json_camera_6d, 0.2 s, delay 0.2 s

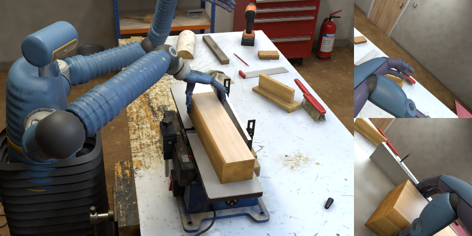R 94 -44 1496, 19 85 49, 96 -27 9, 92, tips 15 -13 142, 23 93 142, 6 94 143, -10 96 138. L 179 -458 1716, 59 61 -53, -71 7 -71, 116, tips 15 27 139, 23 -111 142, 6 -111 142, -11 -112 137. Camera 1037, 0 -84 -55
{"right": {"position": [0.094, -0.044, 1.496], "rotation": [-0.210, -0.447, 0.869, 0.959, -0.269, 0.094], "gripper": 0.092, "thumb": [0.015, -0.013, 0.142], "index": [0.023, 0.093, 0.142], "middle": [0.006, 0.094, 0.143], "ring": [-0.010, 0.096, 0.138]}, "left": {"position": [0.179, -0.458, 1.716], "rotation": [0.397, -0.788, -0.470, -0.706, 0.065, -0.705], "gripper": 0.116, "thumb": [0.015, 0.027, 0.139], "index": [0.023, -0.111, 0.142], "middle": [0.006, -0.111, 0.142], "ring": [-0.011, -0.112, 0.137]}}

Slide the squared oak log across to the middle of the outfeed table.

{"right": {"position": [0.090, -0.058, 1.512], "rotation": [-0.211, -0.447, 0.869, 0.958, -0.270, 0.094], "gripper": 0.077, "thumb": [0.016, 0.019, 0.143], "index": [0.022, 0.065, 0.139], "middle": [0.006, 0.076, 0.140], "ring": [-0.010, 0.088, 0.138]}, "left": {"position": [0.178, -0.459, 1.717], "rotation": [0.395, -0.790, -0.469, -0.706, 0.065, -0.705], "gripper": 0.116, "thumb": [0.015, 0.027, 0.139], "index": [0.023, -0.111, 0.142], "middle": [0.006, -0.111, 0.142], "ring": [-0.011, -0.111, 0.137]}}
